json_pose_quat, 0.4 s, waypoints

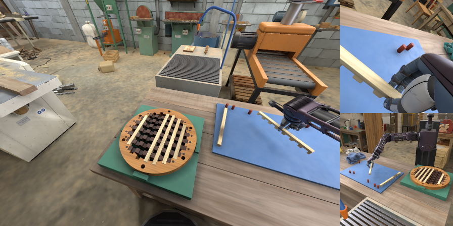R 497 -530 82, 0 0 -100, 35 -94 0, 12, tips 12 27 105, 20 52 105, 5 52 105, -8 36 47, -18 35 43. Base. Camera 132 -2 536, 71 1 -70, 2 -100 0
{"arm": {"position": [0.497, -0.530, 0.082], "rotation": [0.000, -0.984, -0.179, 0.000], "gripper": 0.012, "thumb": [0.012, 0.027, 0.105], "index": [0.020, 0.052, 0.105], "middle": [0.005, 0.052, 0.105], "ring": [-0.008, 0.036, 0.047], "little": [-0.018, 0.035, 0.043]}, "base": [0.000, 0.000, 0.000]}

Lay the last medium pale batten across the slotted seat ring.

{"arm": {"position": [0.538, -0.439, 0.090], "rotation": [0.003, -0.913, -0.408, -0.001], "gripper": 0.000, "thumb": [0.013, 0.037, 0.102], "index": [0.019, 0.047, 0.104], "middle": [0.005, 0.047, 0.103], "ring": [-0.009, 0.035, 0.047], "little": [-0.018, 0.034, 0.044]}}
